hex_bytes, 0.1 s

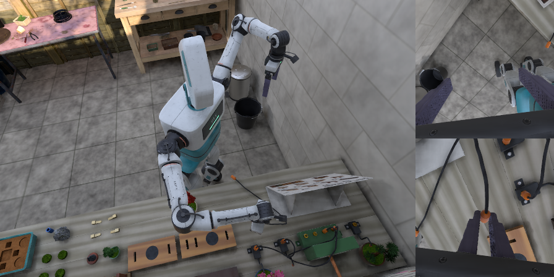R 161 1125 281, -1 99 10, -34 9 -93, 17. L 273 831 884, 0 100 0, -48 0 -88, 128. Base. Camera 1273, -5 83 56, 100 6 0

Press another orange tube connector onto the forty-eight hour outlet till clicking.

92F7D08347F79277D1FFF800800800800800800000800800800
